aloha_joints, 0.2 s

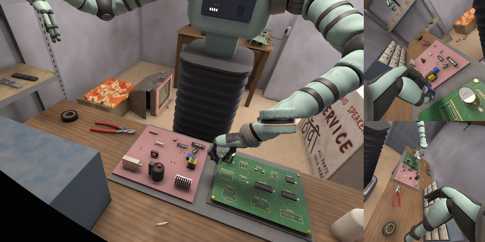R joints 19 58 24 82 137 -136 -9, 399 -499 322, 0 0 -100, 51 86 0, 81, tips 13 -10 103, 18 89 104, 3 90 105. L joints 64 45 -88 77 125 -39 -47, 481 120 96, 0 0 -100, -17 98 0, 10, tips 13 -27 104, 20 -49 106, 5 -50 105. Torso joints 341. Camera 888 86 525, -76 -18 -62, -32 94 11
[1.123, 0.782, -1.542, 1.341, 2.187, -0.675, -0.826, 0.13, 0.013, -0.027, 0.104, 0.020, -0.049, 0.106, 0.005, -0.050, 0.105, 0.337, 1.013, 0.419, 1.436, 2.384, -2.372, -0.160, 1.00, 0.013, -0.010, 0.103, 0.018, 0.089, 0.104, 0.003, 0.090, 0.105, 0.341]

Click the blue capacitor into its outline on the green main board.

[1.032, 0.791, -1.391, 1.182, 2.383, -1.016, -1.150, 0.00, 0.015, -0.040, 0.100, 0.018, -0.041, 0.103, 0.005, -0.045, 0.102, 0.339, 1.011, 0.419, 1.429, 2.381, -2.375, -0.166, 1.00, 0.013, -0.010, 0.103, 0.018, 0.089, 0.104, 0.003, 0.090, 0.105, 0.342]
